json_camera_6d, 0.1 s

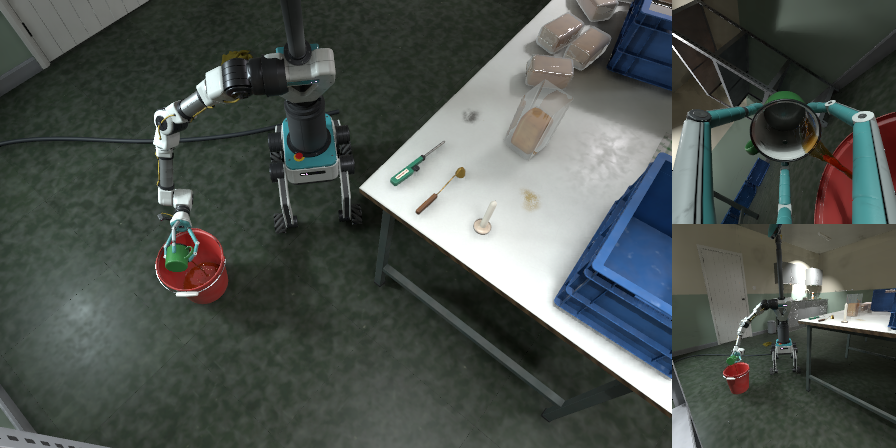R -609 127 1862, 10 80 -59, 3 59 81, 73, tips 0 -41 198, 38 23 199, -37 24 199. Base. Camera 2085, -2 -48 -87
{"arm": {"position": [-0.609, 0.127, 1.862], "rotation": [-0.995, 0.095, -0.037, 0.026, 0.588, 0.808], "gripper": 0.073, "thumb": [0.000, -0.041, 0.198], "index": [0.038, 0.023, 0.199], "middle": [-0.037, 0.024, 0.199]}, "base": [0.000, 0.000, 0.000]}

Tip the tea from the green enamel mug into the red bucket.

{"arm": {"position": [-0.610, 0.117, 1.857], "rotation": [-0.995, 0.094, -0.035, 0.039, 0.688, 0.725], "gripper": 0.059, "thumb": [0.000, 0.008, 0.183], "index": [-0.020, -0.012, 0.174], "middle": [0.021, -0.012, 0.174]}, "base": [0.000, 0.000, 0.000]}
